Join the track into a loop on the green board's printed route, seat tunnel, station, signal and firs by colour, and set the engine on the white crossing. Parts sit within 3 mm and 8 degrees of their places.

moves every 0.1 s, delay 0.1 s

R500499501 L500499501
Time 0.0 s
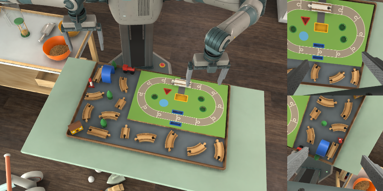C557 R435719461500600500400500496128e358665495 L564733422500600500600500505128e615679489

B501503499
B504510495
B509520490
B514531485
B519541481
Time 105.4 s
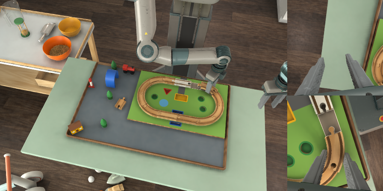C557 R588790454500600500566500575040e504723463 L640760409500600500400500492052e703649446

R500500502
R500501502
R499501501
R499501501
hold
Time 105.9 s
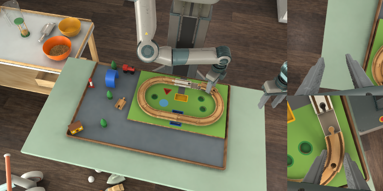C557 R588791454500600500565500576040e504723464 L640760409500600500400500492052e703649446

hold
hold
R500503501
R500506501
R500507501
R500505501500500500512
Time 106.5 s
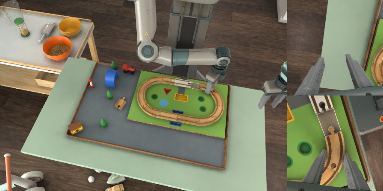C557 R588793454500600500565500576040e504723464 L640760409500600500400500492052e703649446

hold
hold
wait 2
R499495501
R498490500
R493483499500502500500
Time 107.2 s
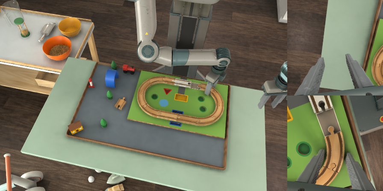C557 R588792454500600500565500576052e504723464 L640760409500600500400500492052e703649446

R485479498500505500500
R469482496500510500500
R452489494500515500504
R435496492500520500500
R424498490500523500500
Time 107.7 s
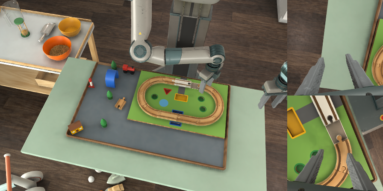C557 R575786452500600500576500565056e490723464 L640760409499600500400499492052e703649446

R418499489500525501500
R416499488500526501500
R417500488500526501500
R417500489500526500500
R417500489500526500500
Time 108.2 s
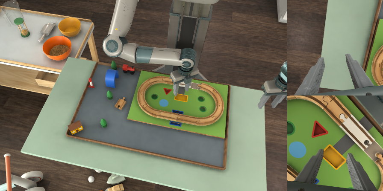C557 R541786446500600500594500533056e460722474 L640760409499600500400499492052e703649447

R416499489500526500500
R416499488500526501500
R416499488500526501500
R416499488500526501500
R416499489499526501500
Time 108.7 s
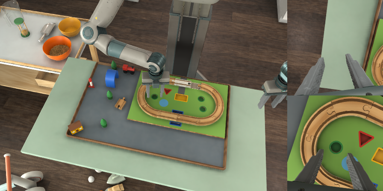C557 R506786440500600501600500496056e436715488 L640760409499600500400499492052e703649447

R417499488499526500500
R419500489499525500500
R427504490500523500500
R438507492500519501500
R458508495500513501500
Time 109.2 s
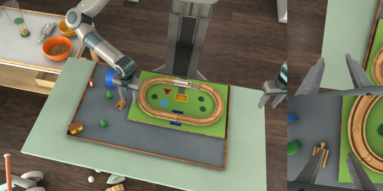C557 R474787435500600501592500462056e421708500 L640760409500600500400500492052e703649447

R475507497499508501500
R489505499
R496502500
hold
R499499501500500500500
hold
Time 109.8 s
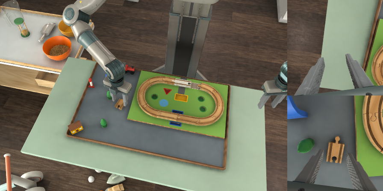C557 R467790434500600500589500455056e419707503 L640760409500600500400500492052e703649447

hold
R500503501
R500508501
R501514502
R500517501
R500514501
R500510501
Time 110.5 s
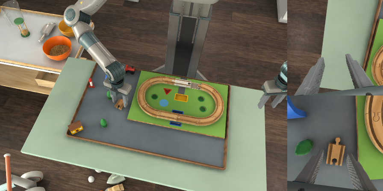C557 R468794434500600500589500455056e421709503 L640760409500600500400500492052e703649447

hold
R500502502500500500460
R500500501500500500460
R499500501500500500461
hold
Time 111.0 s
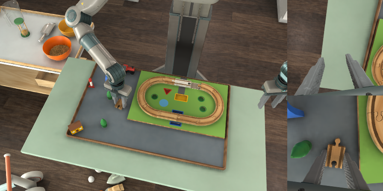C557 R468796434500600500589500455039e421709503 L640760409500600500400500492052e703649447

R500499501
R501495501
R505489502500498500500
R516477505500492500500
R531469509500484500500
R551470514500474500500
R567478518500466500500
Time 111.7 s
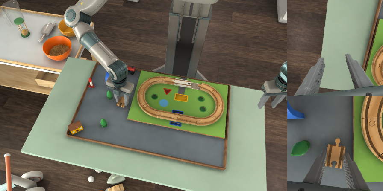C557 R474789436500600500594500465039e421708500 L640760409500600500400500492052e703649447

R578488520500461500500
R582494521500459499500
R584498522501458499500
R584499523501457499500e545515460
R584499523500457500500e551514457
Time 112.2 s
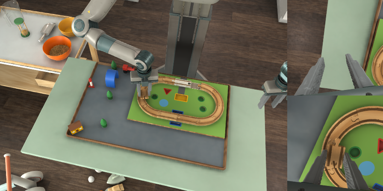C557 R506785445500600500598500521039e436715487 L640760409500600500400500492052e703649447

R584499522500457500500
R583499523500457500500
R583499522500458499500
R583499523500458499500
R581501522501459499500
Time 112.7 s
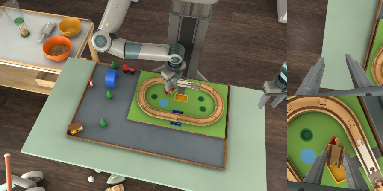C557 R541785454499600500567501574039e462720470 L640760409500600500400500492052e703649446

R574506521501462499500
R562510517500468499500
R543511512500478499500
R526509507500487499500
R512505504500494499500
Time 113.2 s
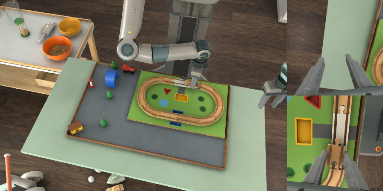C557 R568788461499600500526500597039e484720463 L640760409499600500400499492052e703649446

hold
hold
hold
R499500501499499501500
hold
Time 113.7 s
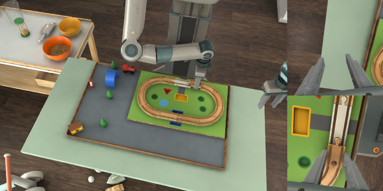C557 R570789462500600500522500598039e485721462 L640760409500600500400500492052e703649446

R499502501
R499504501
hold
hold
hold
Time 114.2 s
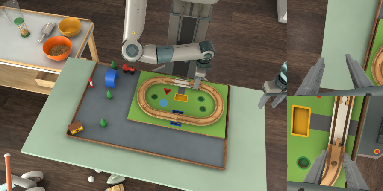C557 R570791462499600499521501598039e486721463 L640760409500600500400500492052e703649446

hold
R500504501500500499500
R500507501
R500508501
R500505501500500499513
hold
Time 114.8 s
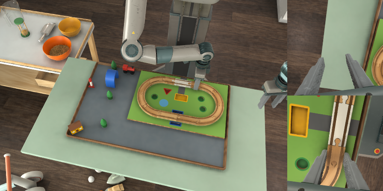C557 R570793462500600500521500598050e485722464 L640760409500600500400500492052e703649446

R499500501500500500500
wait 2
R498496501
R495490501
R483476502
R469462504500500500540
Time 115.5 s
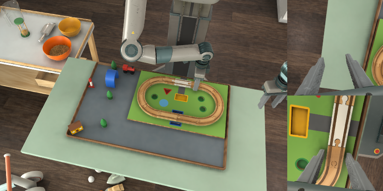C557 R568791462500600500521500598052e484721463 L640760409499600500400499492052e703649446

R450450506500500500540
R434447508500500500540
R423456509500500500511
R417469510
R415483511
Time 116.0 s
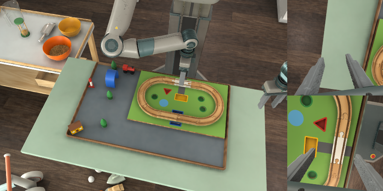C557 R543772464501600499521501598096e458711463 L640760409499600500400499492052e703649446

R415492510501500501500
R415497511
R416499510
R416499510
R416499510
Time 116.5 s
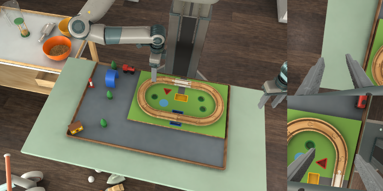C557 R507770467500600500521500598096e424697482 L640760409499600500400499492052e703649447

R416499511e439453564
R416499510e446450565
R416499510e455450566
R418500509e464454565
R427503509e473461557
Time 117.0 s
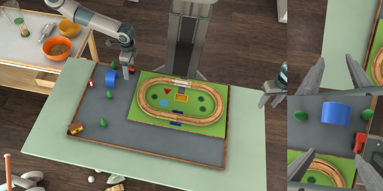C557 R473770470500600500521500598096e401678509 L640760409500600500400500492052e703649447

R438505507
R458506505
R474505503
R489504502
R496502502
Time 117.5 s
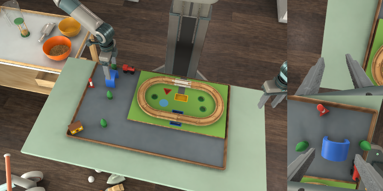C557 R455772472500600500521500598096e396669522 L640760409500600500400500492052e703649446

hold
hold
R500499501
hold
hold
hold
R501499500
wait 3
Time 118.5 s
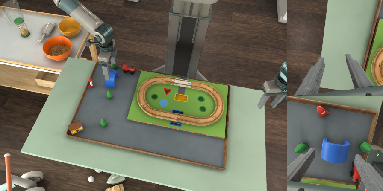C557 R455773472500600500521500598096e396669522 L640760409500600500400500492052e703649446

R501502501
R501505502
R501514502
R500522501
R500532501
R501537501
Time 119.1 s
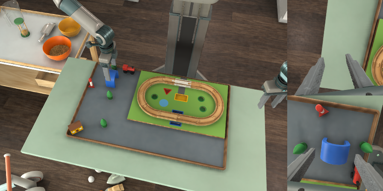C557 R455778472500600500521500598096e397673521 L640760409500600500400500492052e703649446

R500535501
R500529501
R500518501
R500510501
hold
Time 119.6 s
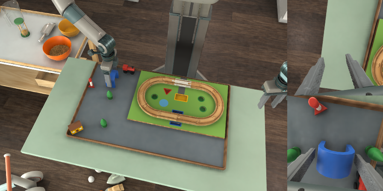C557 R455790472500600500521500598096e399679519 L640760409500600500400500492052e703649447

R500500501499500500494
hold
R500499501500500500494
hold
R500500500500500500494
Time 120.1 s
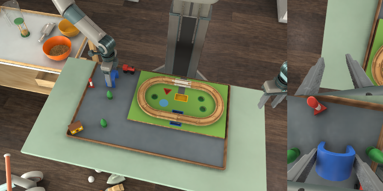C557 R455791472500600500521500598084e399679519 L640760409500600500400500492052e703649447

hold
R501499500500500500494
hold
hold
R503495499
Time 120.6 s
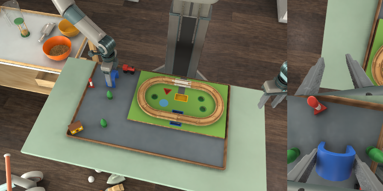C557 R455791472500600500521500598079e400679519 L640760409500600500400500492052e703649446

R507489496
R518478488e503498483
R531471478e507502470
R546473467e515511453
R558481459e524521441
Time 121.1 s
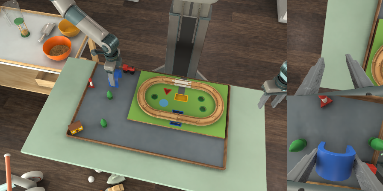C557 R464783466500600500521500598079e401679511 L640760409500600500400500492052e703649446

R564490454e534527433
R567495452e542528430
R568498452e547527432
R568498452499501500500e551524435
R568498452e555521438
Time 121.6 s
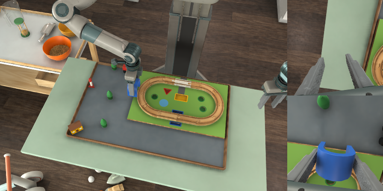C557 R492781446500600501522499598079e419691483 L640760409500600500400500492052e703649446

R568498453
R568498452
R568499452
R567499452
R565499454
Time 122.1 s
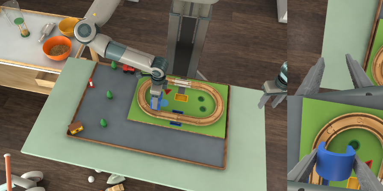C557 R520781426500600501522499597079e445697461 L640760409500600500400500492052e703649447

R558500459
R549502466
R533509476
R519515486
R508516495
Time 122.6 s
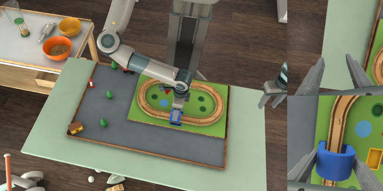C557 R540783413500600501522500597079e465699451 L640760409500600500400500492052e703649446

R502512499
R500506500
hold
R500500501
hold
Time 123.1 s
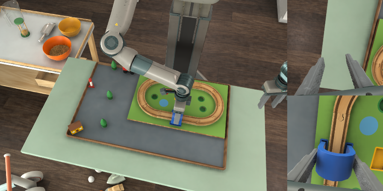C557 R541787412500600500522500598079e467701451 L640760409500600500400499492052e703649446

hold
hold
hold
hold
R498499502
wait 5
R499500501
R499502501
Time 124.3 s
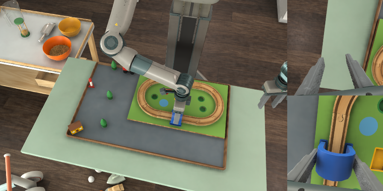C557 R540787412500600500522500597079e467701451 L640760409500600500400500492052e703649447

R499504501
R499504501
hold
hold
hold
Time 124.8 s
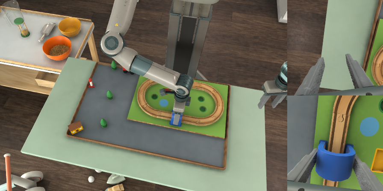C557 R540789412500600500522500597079e467702452 L640760409500600500400500492052e703649447

R500500501
R500502501500500499513
hold
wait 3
R499495501
R499489501
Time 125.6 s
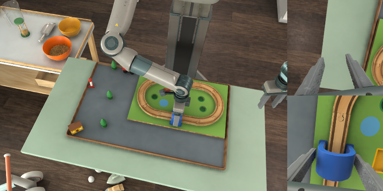C557 R540789412501600500522500597092e467702452 L640760409500600500400500492052e703649446

R499475501
R498462501
R493454501500499500500
R484455500500497500500
R467467498501494500500
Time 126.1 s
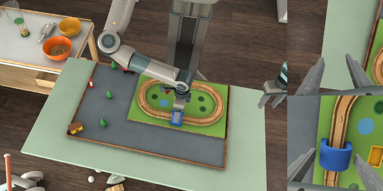C557 R539777412501600500522500598092e462695450 L640760409499600500400499492052e703649446

R448480496501491500494
R431491495501488500500
R421496494500486500494
R415498494500486500500
R414499494500486500494
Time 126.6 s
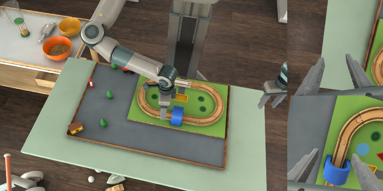C557 R515770409501600500507500600080e442687456 L640760409499600500400499492052e703649447

R414499493500486501500
R414499493500485501494
R413500493499485501500
R413499493499485500494
R413499493499485500500
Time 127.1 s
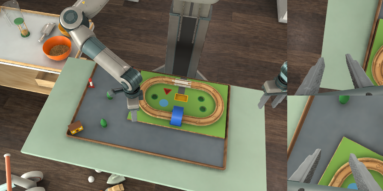C557 R479770406500600500486500599062e424679469 L640760409499600500400499492052e703649447

R414499493500485500494
R414499493500485500500
R414500492500485501496
R414505493500485501500
R416511493499486501500
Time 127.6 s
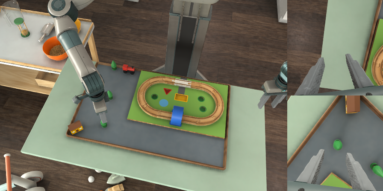C557 R444770401501600500465500594052e415675477 L640760409500600500400500492052e703649447

R424519494499487501500
R435524495499489501500
R455522497500492501500
R473516498500495501500
R489508499
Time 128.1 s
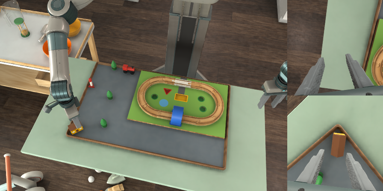C557 R416778398501600500450500587052e417678477 L640760409500600500400500492052e703649447

hold
hold
hold
hold
hold
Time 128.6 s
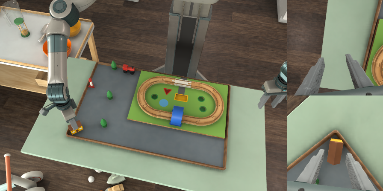C557 R414780398500600500449500586052e417678477 L640760409500600500400500492052e703649447

R501500501
hold
hold
R501499501
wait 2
R500501501
R500505502
R500513502
R500521502
